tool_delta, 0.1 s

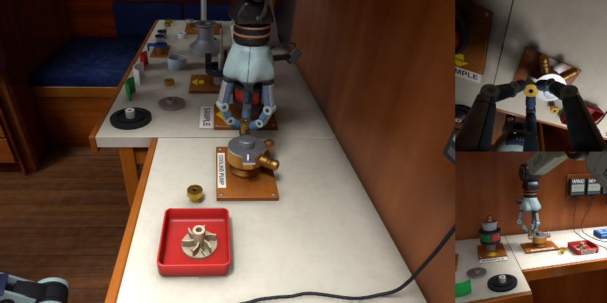R 42 316 568, -1 100 0, -10 0 -99, 20, tips 0 -18 146, 15 9 146, -16 9 146. Camera 410, 1 56 83, 100 -2 0

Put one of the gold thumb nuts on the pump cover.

R500500501500500554485t500511495i485491492m516492492
